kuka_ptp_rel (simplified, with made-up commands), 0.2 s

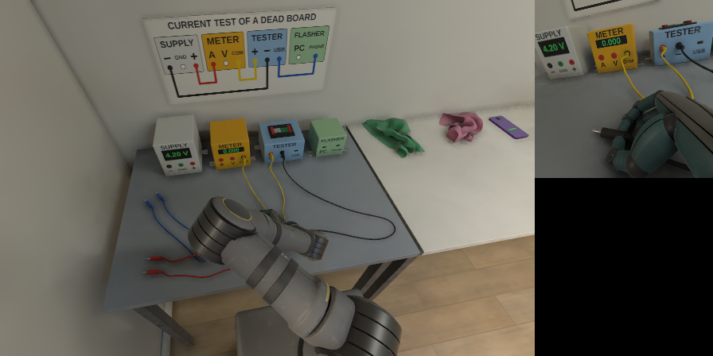R joints -50 68 -45 135 160 87 -75, 436 104 1, 20 79 -58, 97 -25 0, 2, tips 15 27 90, 17 46 92, 5 37 59. Torso joints 537. Base. Camera 16 145 706, 64 -12 -75, -18 -98 0

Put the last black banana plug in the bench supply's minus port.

PTP_REL {A1 1.27, A2 -1.97, A3 0.56, A4 0.48, A5 -1.40, A6 -0.66, A7 -1.50}
GRIP(0.0)
SET_thumb({thumb_x 0.5, thumb_y 6.2, thumb_z -4.0})
SET_index({index_x 1.2, index_y -6.1, index_z -5.0})
SET_middle({middle_x 0.0, middle_y 0.1, middle_z -1.4})
